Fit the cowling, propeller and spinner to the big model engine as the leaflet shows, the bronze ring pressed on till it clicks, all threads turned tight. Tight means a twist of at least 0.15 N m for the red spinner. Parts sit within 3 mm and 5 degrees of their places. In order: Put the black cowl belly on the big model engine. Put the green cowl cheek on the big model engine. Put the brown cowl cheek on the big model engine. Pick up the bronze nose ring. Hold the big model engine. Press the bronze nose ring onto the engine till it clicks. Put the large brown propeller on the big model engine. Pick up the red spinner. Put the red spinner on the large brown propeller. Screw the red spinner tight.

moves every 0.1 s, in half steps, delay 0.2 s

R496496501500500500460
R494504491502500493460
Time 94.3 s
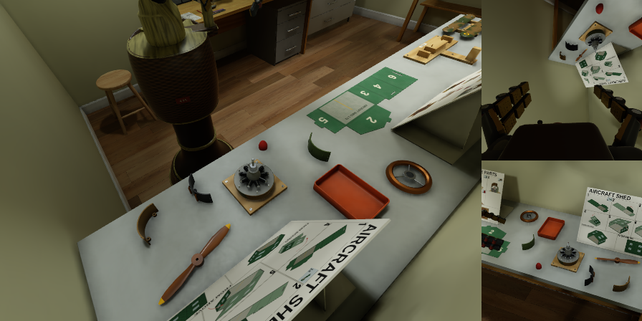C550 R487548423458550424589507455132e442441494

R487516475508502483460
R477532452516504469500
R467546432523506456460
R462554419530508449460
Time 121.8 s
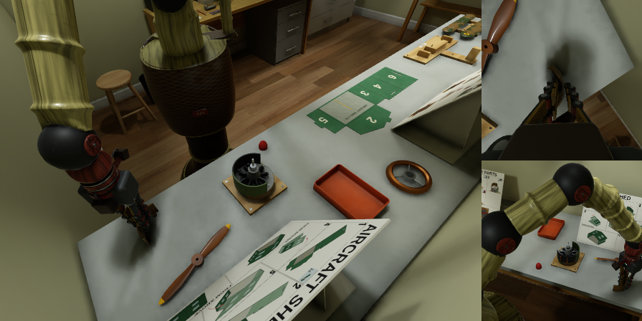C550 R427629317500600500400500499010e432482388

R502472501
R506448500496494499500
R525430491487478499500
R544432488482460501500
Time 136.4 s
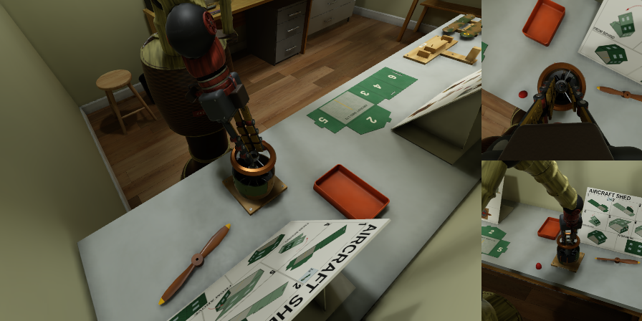C550 R498602347532594487460501408028e455457421

R497504503e505508488
hold
hold
hold
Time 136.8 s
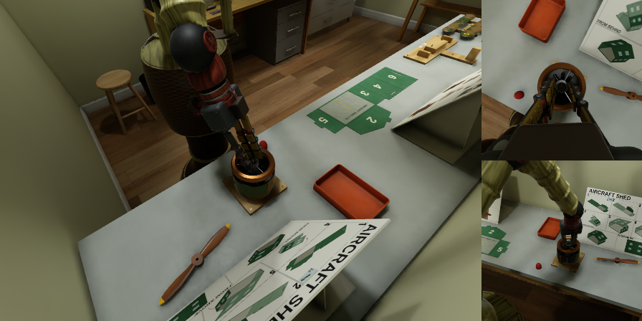C550 R498607347532594486460500408028e456459418

hold
hold
hold
hold
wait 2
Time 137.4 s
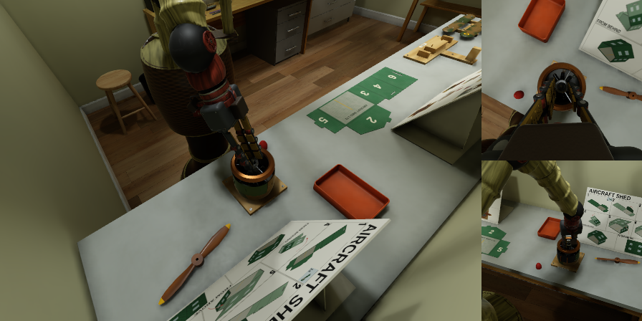C550 R498607347532594486460500408028e456459418

R499498502499498498500
R499502502499494496500
R499504502499492496500
R499506502
R499508504
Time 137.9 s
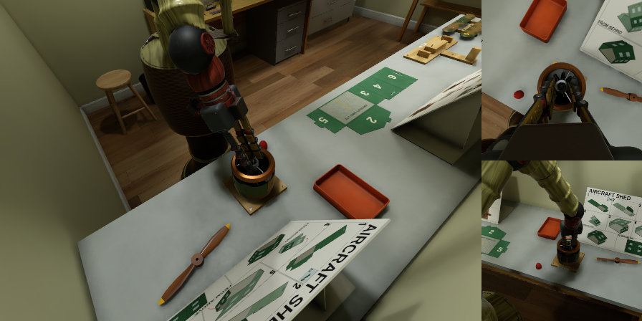C550 R498608347534593487462501407028e456459418

R499508504
R497508503
R496508501
R497510503
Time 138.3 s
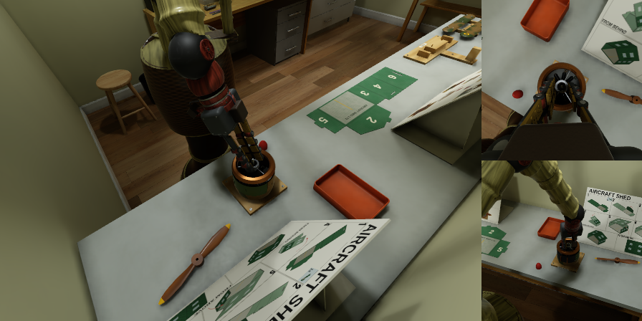C550 R498610347534593487464501407028e456461417

R499508502
R499508502
R497508503
R497510503
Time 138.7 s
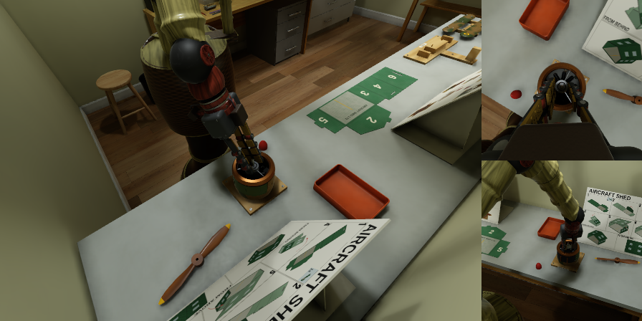C550 R498612347534593487464501407028e456462416

R497514503
R497518503
R497524503
R497528503
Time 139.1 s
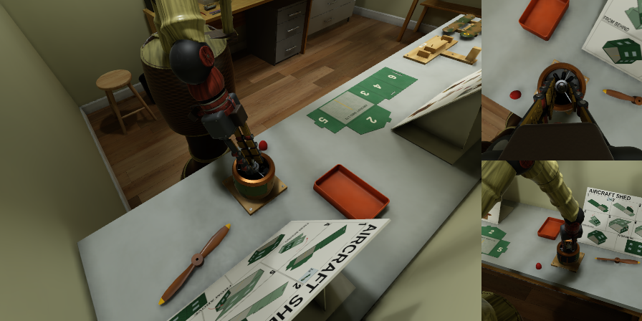C550 R498612347535593487464500407028e456463415

R499530502
R497532503
R497528503
hold
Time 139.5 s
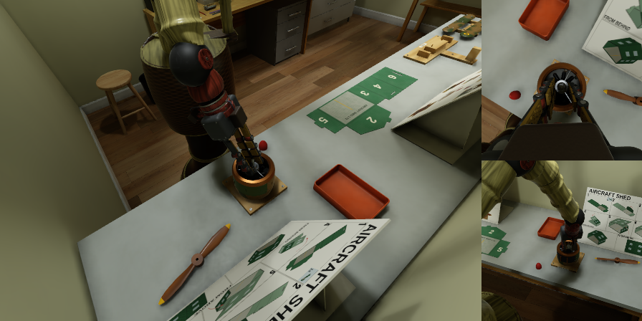C550 R498614347535593487464500407029e456464414

hold
R497508503
R497500503
R497494503
R497488503
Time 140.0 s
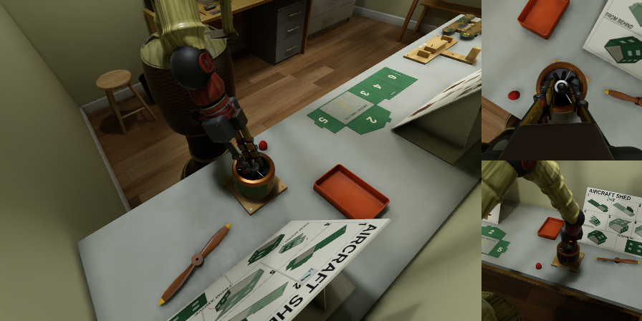C550 R498615347535593487464501407028e457465414

hold
hold
R495488503500500500510
R495490503500500500508
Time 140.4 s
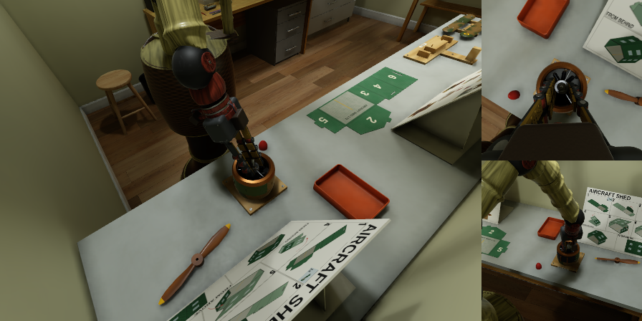C550 R498615347534593488464501407028e457464415

hold
hold
hold
hold
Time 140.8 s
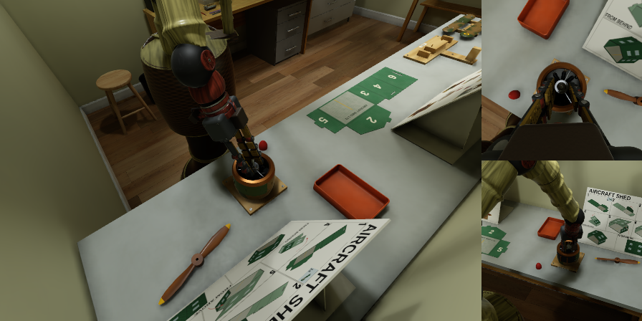C550 R498613347534593487464501407035e456464415

hold
hold
hold
hold
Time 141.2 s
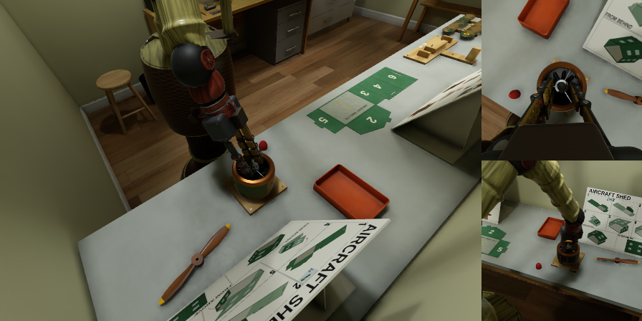C550 R498614347534593488464501407036e457464415

hold
R499472502
R496448501498500501505
R492430494495496505500
R486434485491490513500
R476450465482478526500
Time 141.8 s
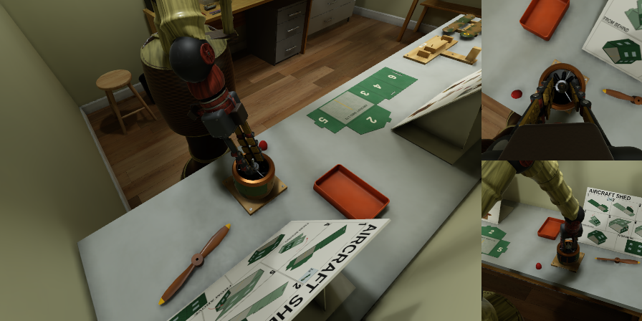C550 R498609347534593487464500407036e456461417

R465470445474466534500
R453494426471456539500
R443512412473450536500
R435530404478446533500
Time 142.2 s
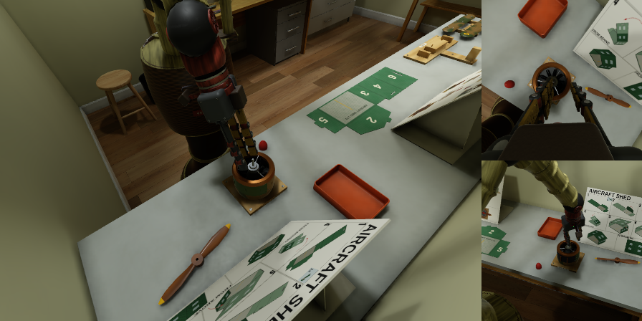C550 R494600341523595480478485404041e456455421

R430540403481446530500
R434544408486446533500
R440542417490444538500
R454536428495446543500
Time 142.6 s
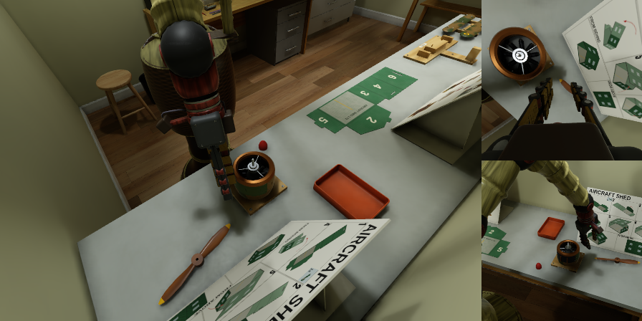C550 R483605323510595472518470406041e456462412

R461530440500450546500
R470524452504456546500
R476522463508462545500
R482524472507472535500
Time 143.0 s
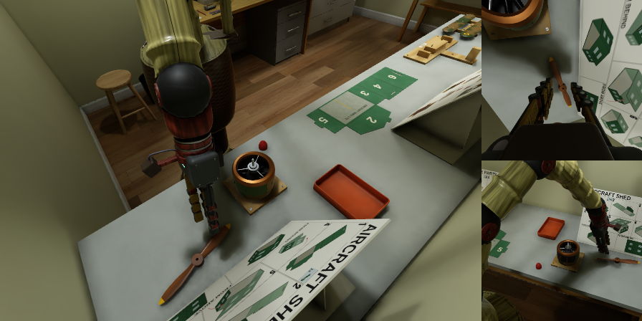C550 R474612309499595470554476419041e457472400

R486524479504482524500
R489520489501492512500
R493512496
R496506499
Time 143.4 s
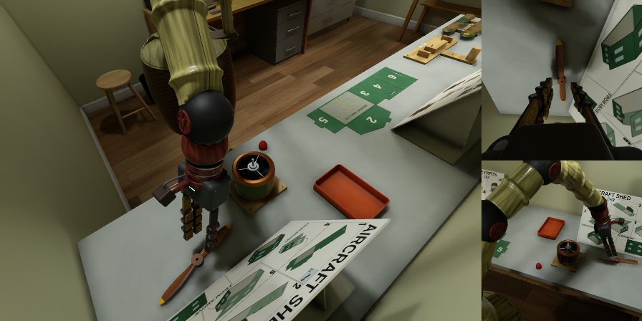C550 R470618301480594473575497434041e462480394

hold
R498496501
hold
hold
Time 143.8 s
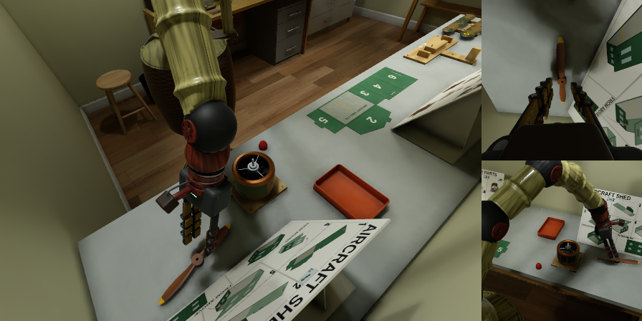C550 R469621300477593473577500436041e463482393

R492514492
R485532483
R482548480
R483546482
R487536489
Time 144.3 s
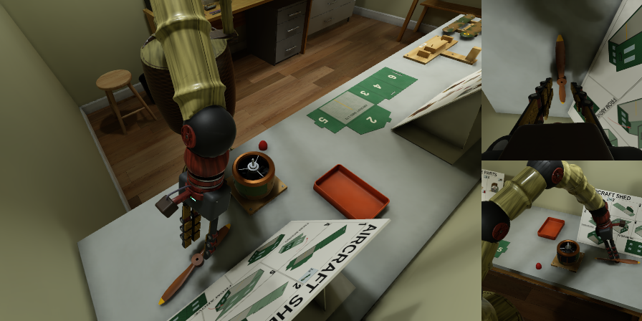C550 R468624298477593472577500436041e462485390

R490522494
R496508499
hold
R499498502
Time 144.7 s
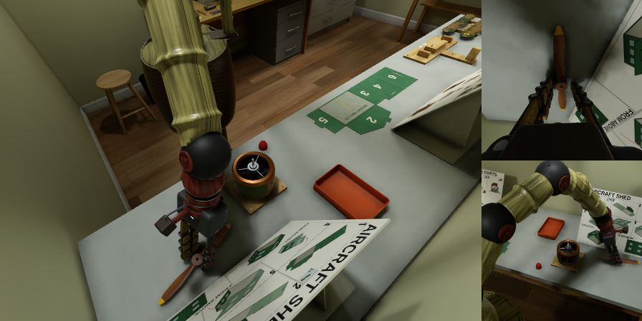C550 R466632295477594473577500436041e462491386

R499498502500500500460
hold
hold
hold
hold
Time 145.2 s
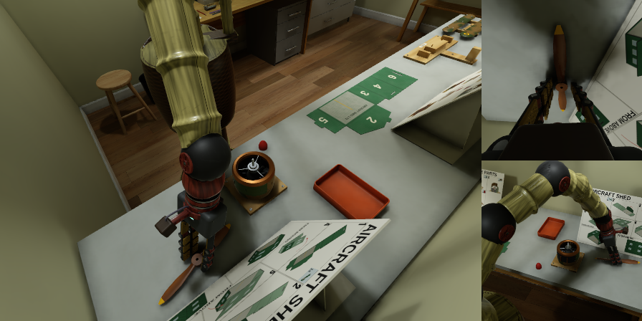C550 R465632295477593473577500436041e462492386

hold
hold
hold
hold
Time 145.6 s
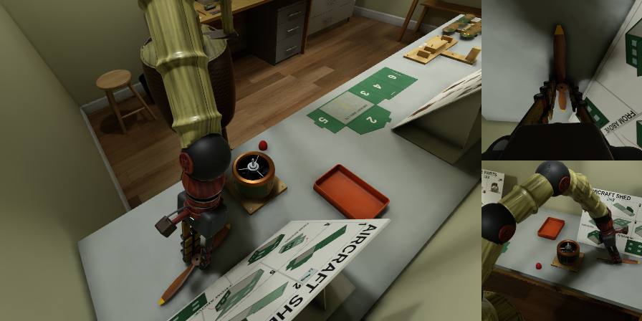C550 R465632295477593473577500436027e462492386

hold
hold
hold
R501468504
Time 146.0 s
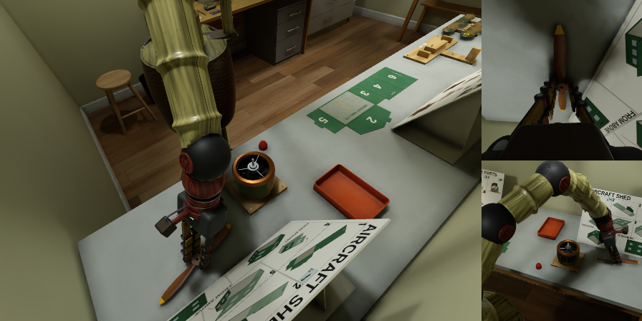C550 R465632295477593473577500436026e462492386

R505438509498500494500
R520408530494500477500
R536404559492498461500
R552404579490496457500
R562412591494496464500
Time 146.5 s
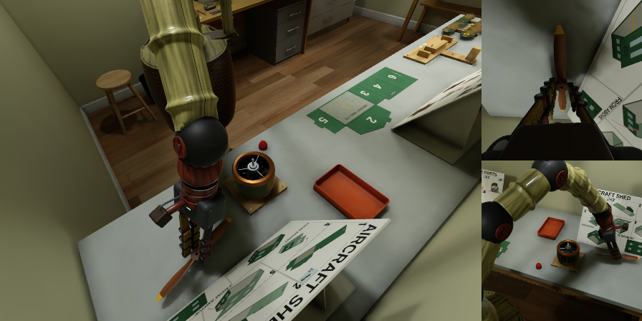C550 R467623297483594471577495436026e460483391

R569422595500496475500
R574428598505496486500
R578434603508500498500
R576440606510508508500
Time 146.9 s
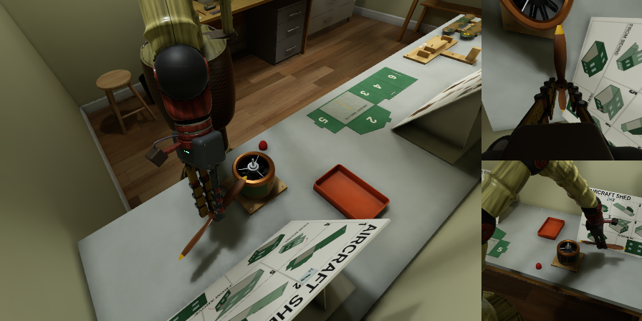C550 R477608312505594466574474438026e456464408

R566456598514518521500
R556468584515526531500
R543488569512530536500
R534500555509530535500
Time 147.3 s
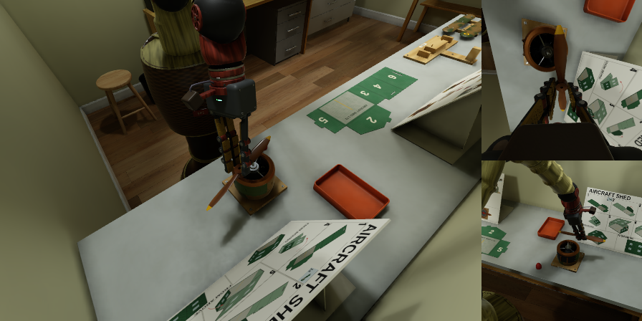C550 R493594335500596471572479434026e462454424

R521518540505522526500
R510530522502512516500
R499530511
R497520503
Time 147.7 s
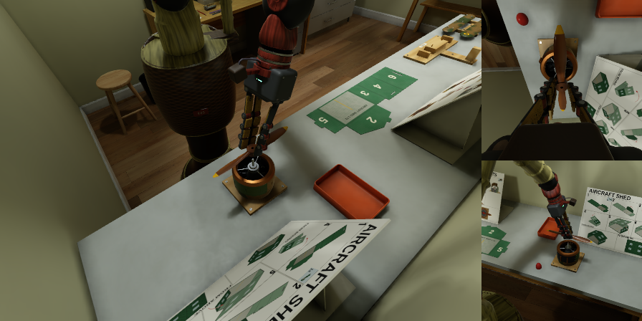C550 R500594345476595478562498422026e474458425

R497508503
hold
hold
hold
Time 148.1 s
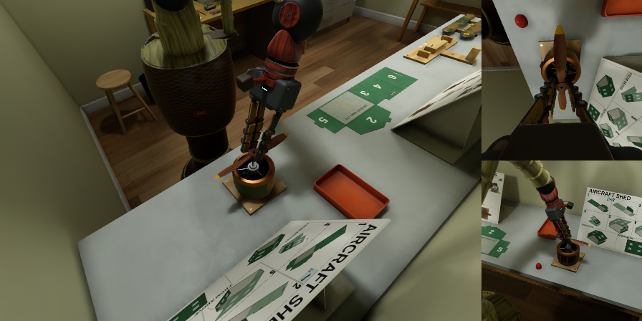C550 R501599347471593480560501420026e477461423

R498496501
hold
hold
hold
hold
